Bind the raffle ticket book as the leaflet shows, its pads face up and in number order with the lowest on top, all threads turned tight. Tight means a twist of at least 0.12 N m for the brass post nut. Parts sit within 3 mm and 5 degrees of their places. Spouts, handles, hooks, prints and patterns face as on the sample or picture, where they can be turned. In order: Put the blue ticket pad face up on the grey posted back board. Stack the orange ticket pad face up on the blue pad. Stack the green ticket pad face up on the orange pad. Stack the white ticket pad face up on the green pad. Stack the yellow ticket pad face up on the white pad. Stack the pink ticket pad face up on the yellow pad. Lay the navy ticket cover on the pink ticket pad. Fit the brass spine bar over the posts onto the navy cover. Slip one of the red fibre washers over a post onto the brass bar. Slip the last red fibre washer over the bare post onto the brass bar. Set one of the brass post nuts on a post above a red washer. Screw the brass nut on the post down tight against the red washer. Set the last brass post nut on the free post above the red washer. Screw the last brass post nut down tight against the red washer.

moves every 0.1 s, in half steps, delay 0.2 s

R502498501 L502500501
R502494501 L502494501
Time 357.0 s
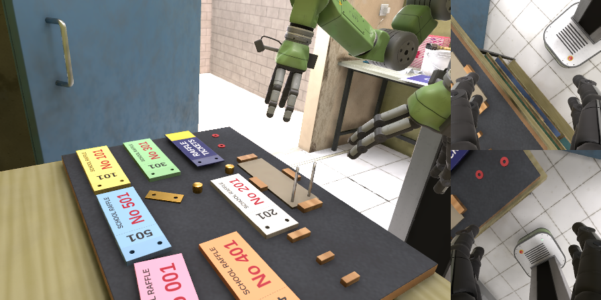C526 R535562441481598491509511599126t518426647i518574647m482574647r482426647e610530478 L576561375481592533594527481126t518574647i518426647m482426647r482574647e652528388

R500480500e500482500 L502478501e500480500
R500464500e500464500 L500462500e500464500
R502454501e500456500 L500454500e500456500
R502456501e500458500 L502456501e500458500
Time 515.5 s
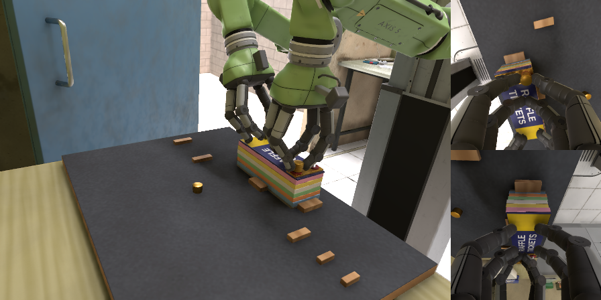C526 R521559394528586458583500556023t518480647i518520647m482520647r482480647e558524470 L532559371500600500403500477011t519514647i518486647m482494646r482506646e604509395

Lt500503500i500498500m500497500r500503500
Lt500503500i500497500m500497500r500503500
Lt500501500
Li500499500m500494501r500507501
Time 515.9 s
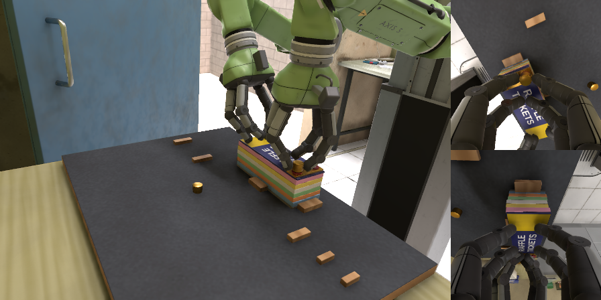C526 R521559394529586458583500556024t518480646i518520646m482520647r482480647e558524470 L532559371500600500401500488016t519516646i518484647m482491645r482508645e604509395

L502498501500498500500m500494501
Ri500506502 L502498499500496500500r500506500
L500498500500494500500
Rt500499501 L498500501500488500500m500498500r500502500
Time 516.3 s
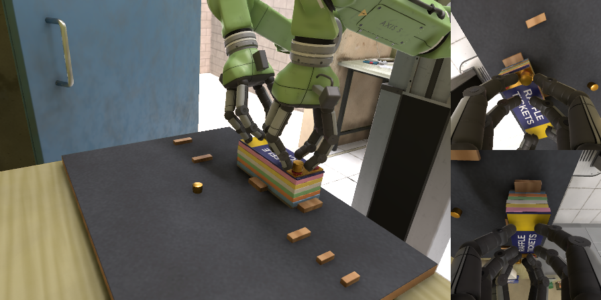C526 R521559394529586458583500556024t518480646i518520646m482520647r482480647e558524470 L532559371500600500401500487019t519517646i518482647m482485646r482515647e604509396

L496500499500468500500t499500500
L491498498500444500500
L488498495500418500500
L487500491500396500500
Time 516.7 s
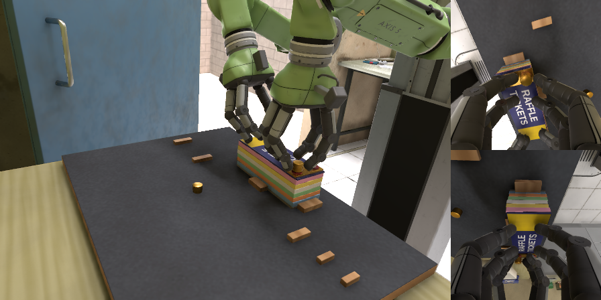C526 R521559394529586458583500556024t518480647i518520646m482520647r482480647e558524470 L531559371500600500405500469019t519517646i518482647m482483646r482517646e604510395

L488500487500386500500
L491498484500384500500
L495498483500384500500
L499500484500384500500
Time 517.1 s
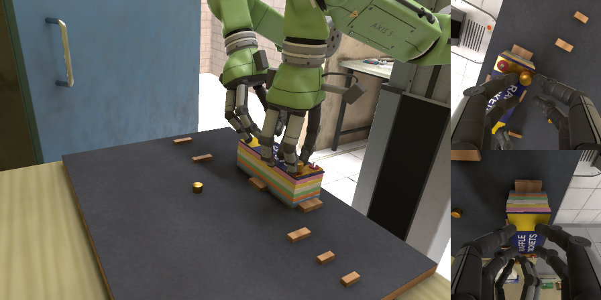C526 R521559394528586458583500556024t518480647i518520646m482520647r482480647e559524470 L529559369500600500453500412019t518517646i518482647m482483646r482517646e600513394

L503500482500386500500
L508500483500384500500
L511500486500384500500
L513498488500384500500
